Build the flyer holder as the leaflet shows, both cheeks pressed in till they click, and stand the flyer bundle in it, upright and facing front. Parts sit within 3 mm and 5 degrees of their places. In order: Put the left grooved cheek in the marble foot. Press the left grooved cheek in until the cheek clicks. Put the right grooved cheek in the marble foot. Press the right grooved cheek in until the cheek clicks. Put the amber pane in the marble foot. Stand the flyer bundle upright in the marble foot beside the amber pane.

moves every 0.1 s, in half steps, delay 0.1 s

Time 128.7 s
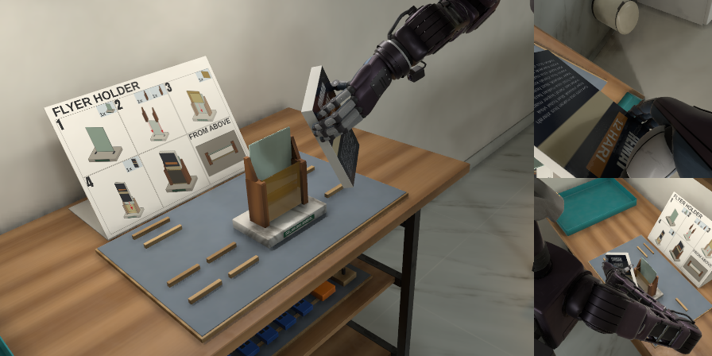C530 R516587454414535538479544413081t513490602i518597599m504596603r489596599l478586587e592562513

Rr501491503
hold
hold
hold
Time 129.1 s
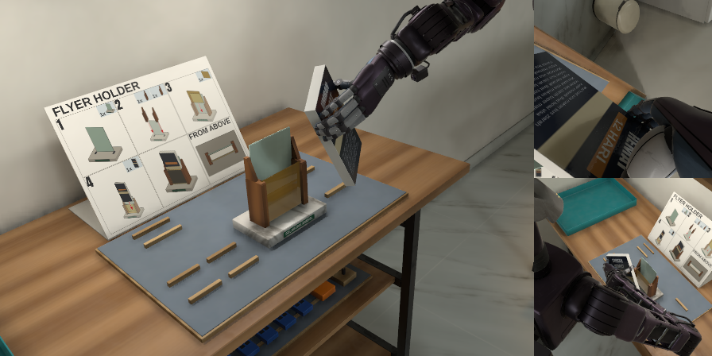C530 R516587455415535539478544413081t512490602i518597600m504596603r490596599l478587586e593562513

hold
hold
Rt496520502m500489501l499500500
hold
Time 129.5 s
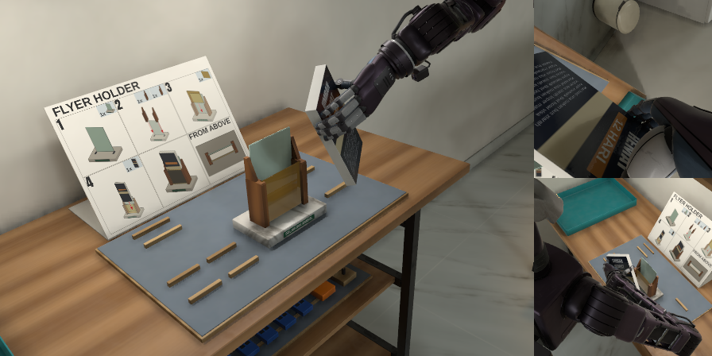C530 R517587455415535539478544413081t512489602i518597600m504596603r490596599l478587586e594562513

hold
hold
R474484496495518519500
R448472498490534537500
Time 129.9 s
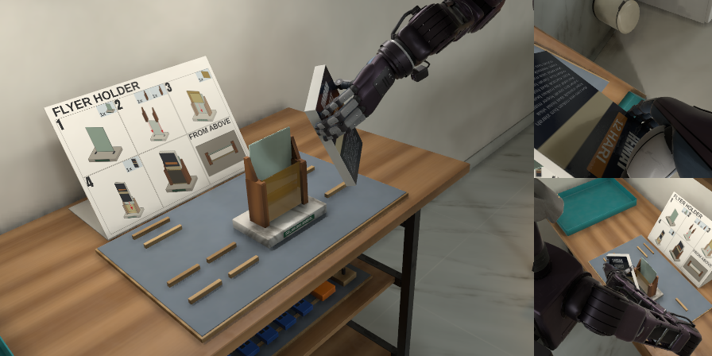C530 R517587455415535539478544413081t512490602i518597600m503596602r490596599l477587586e593562513

R440468509486544550500t497520502r500491503
R449476526484544552500
R464488551479544553500
R478500563480538549500e543530460
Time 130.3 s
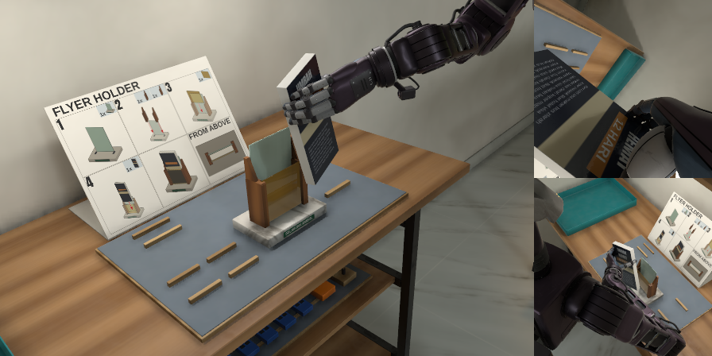C530 R507581458420515558446525420081t513490602i518597599m503596602r489596599l477586587e596572502

R490504547486524534500
hold
hold
hold
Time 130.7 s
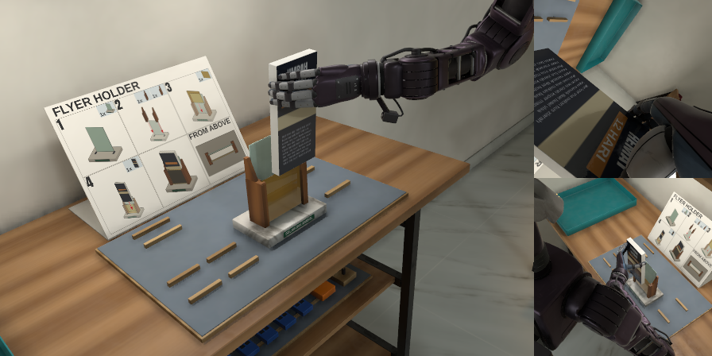C530 R504581468429504571429503429081t514490602i518598599m503596602r489596599l477586587e602576496

R500498498
hold
R502498498t494520502m500488502r501491503
hold
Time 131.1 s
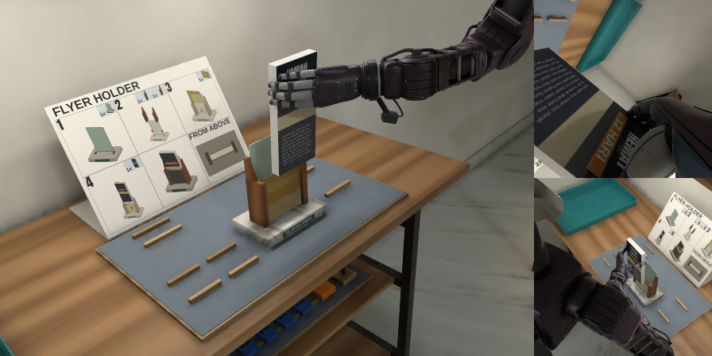C530 R504581468429504571429503429081t514490602i518598599m504596602r489596599l477586587e602576496

hold
hold
R488506512
R478514527
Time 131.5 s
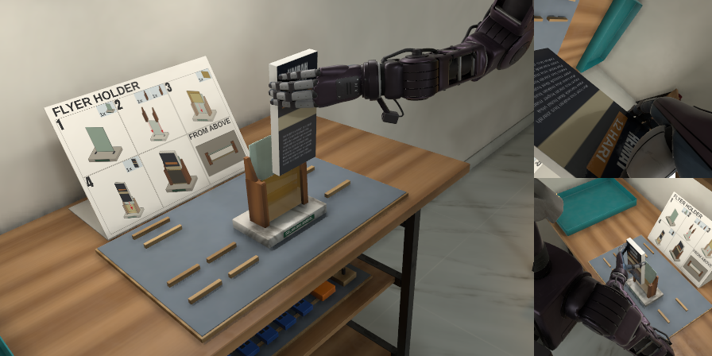C530 R504581468429504571429503429081t513490602i518597599m503596602r490596599l477586587e602576496

R470518536502500502500i499490503m501488502l499503498
R471516532
R474512526
R478510521498498500500
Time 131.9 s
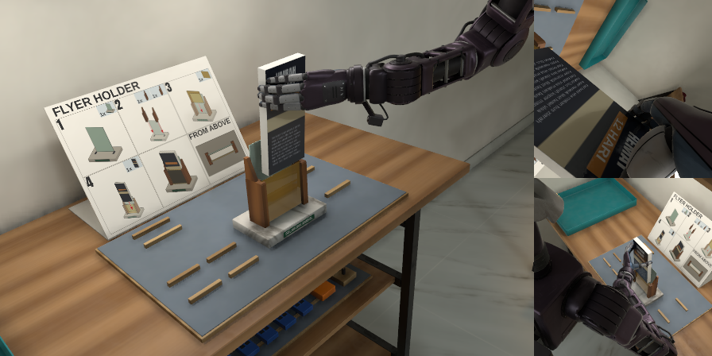C530 R498585474429503571429503429081t513490602i518597599m504596602r490596599l477587586e600575498

R483510516
R488512512498500498500
R493512505
R498514500
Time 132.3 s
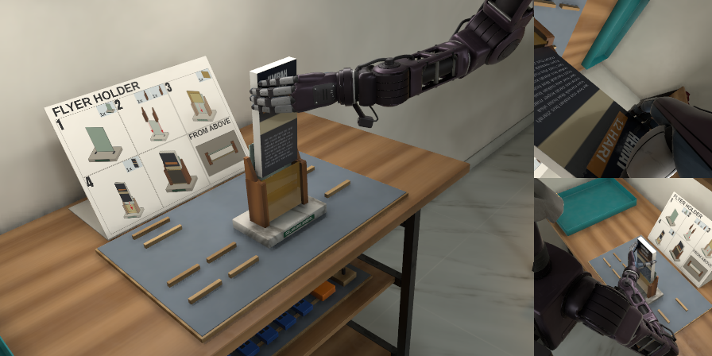C530 R495587478429504570430503429081t513490602i518597599m504596602r490596599l477587586e599574499

R501516496498500500500
R500516498
R500510498
hold
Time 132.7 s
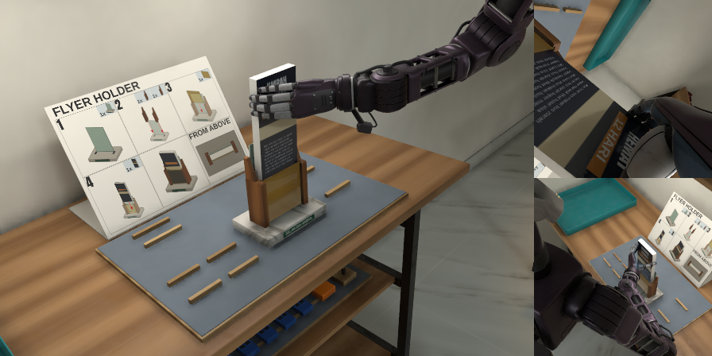C530 R495591478429505570430502429081t513489602i518597599m504596602r490596599l477588586e599574498

hold
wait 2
R500518498500500498500
R498536502498500498500
R498552502
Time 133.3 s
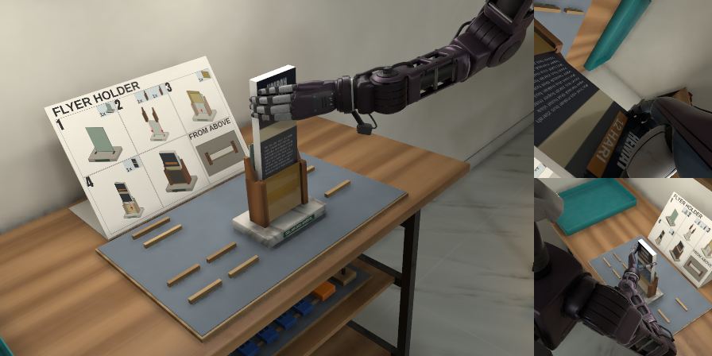C530 R495592478429505570430502429081t513489602i518597599m504596602r490596599l477588586e599575497

R496552501498502498500
R498556500498502498500e490508484
R498558502
R498554500498500500500
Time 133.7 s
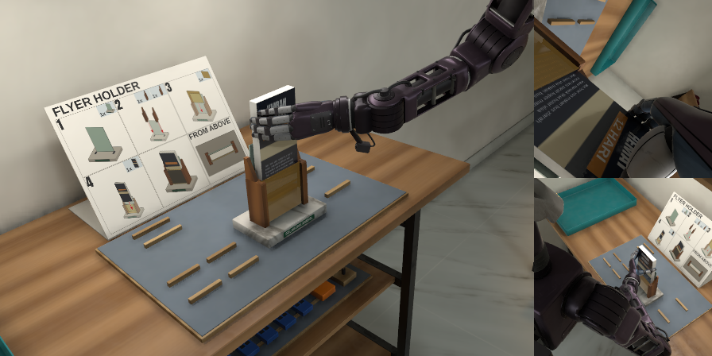C530 R494603479430507571429502430081t513489602i518597599m504596602r490596599l477588585e598577493

R498546500498500498500
R500532498t494519502i500490504m499488502
R500524498
R500512498
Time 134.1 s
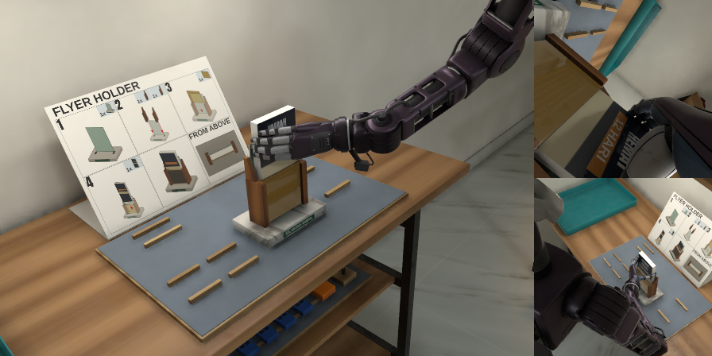C530 R494612479430508571429502430081t513489602i518597599m504596602r490596599l476588585e596578491

R500504498
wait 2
R500502498t498510502i500495502m501494501r501496502l500501500
Rt501500500i501500500m501500500r501500500
Rt500498499i500502499m500502499r500502499l500502499
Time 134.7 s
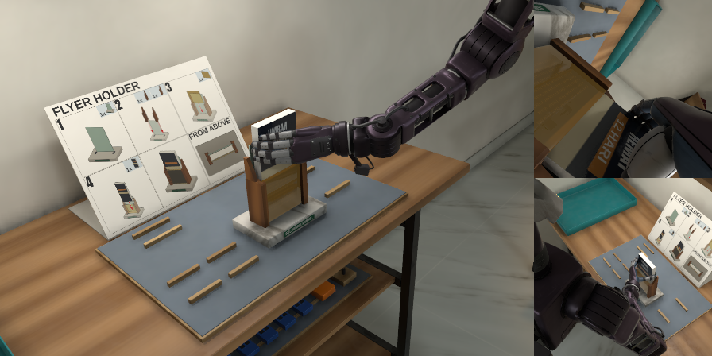C530 R494614479430508571429502430081t512489602i518597599m503596602r489596599l476589585e595578490

Rt499496498i500504497m500504497r500504497l500504497
Rt499493497i500507495m500507495r500506495l500510491
Rt502490494m500505496
Rt503493496i500501500l499507494
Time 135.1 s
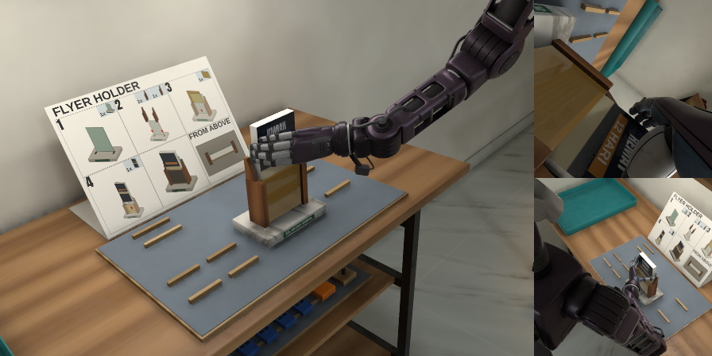C530 R494614479430509571429502430081t511482599i518603595m503602598r489602595l477594581e595578490

Rt500497497i500498502l499503497
R508498489t499499499l499502498
R520496477
R532492463
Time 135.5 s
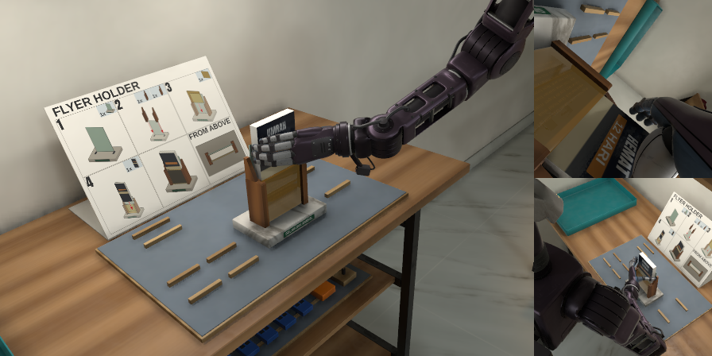C530 R495614478430509571429502430081t512477596i518603596m503603597r489603594l476597578e596578490

R542484454
R547476447
R554466442
R544468452
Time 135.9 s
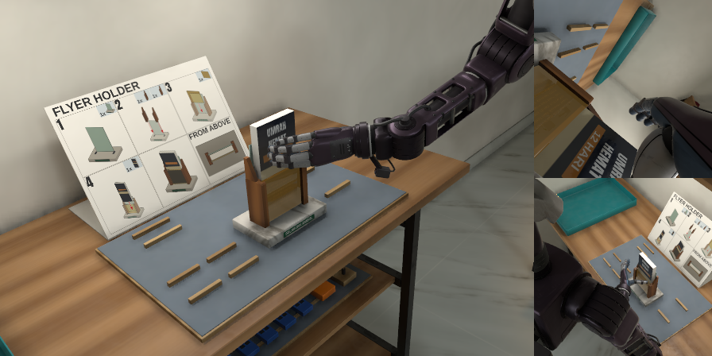C530 R503610469430509571429502430081t512477596i518602596m503603597r489603594l476598578e602580488

R522482473
hold
hold
hold
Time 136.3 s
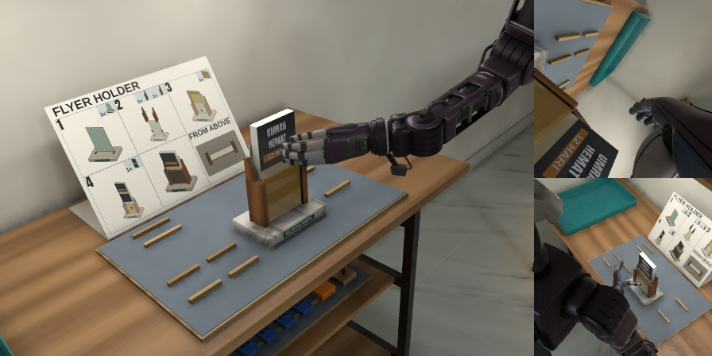C530 R508607465430509571429502430081t512477596i518602596m503603597r489603594l476598578e607581486

hold
R500500498
hold
R499502496
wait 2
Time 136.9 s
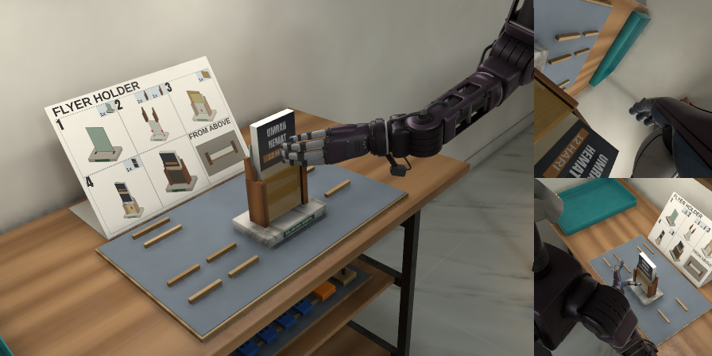C530 R508607465430509571429502430081t512477596i518602596m503603597r489603594l476598578e607581486

hold
hold
hold
hold
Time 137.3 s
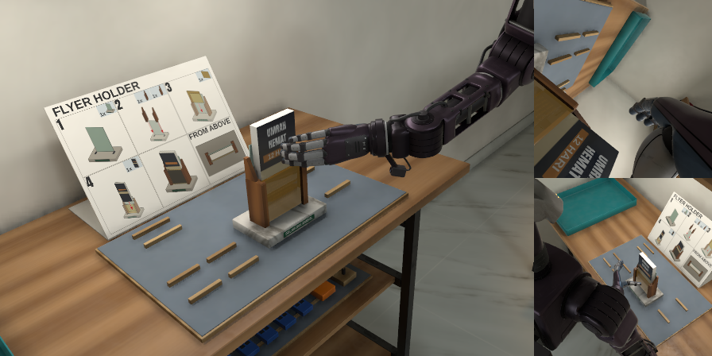C530 R508607465430508571429502430081t512477596i518602596m503603597r489603594l476598578e607581486

hold
hold
hold
hold
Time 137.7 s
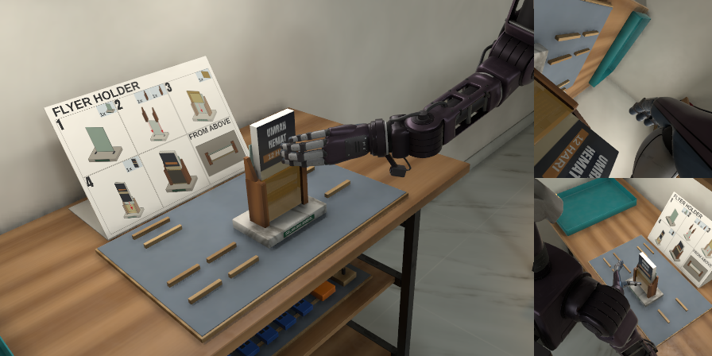C530 R508607465430508571429502430081t512477596i518602596m503603597r489603594l476598578e607581486

done
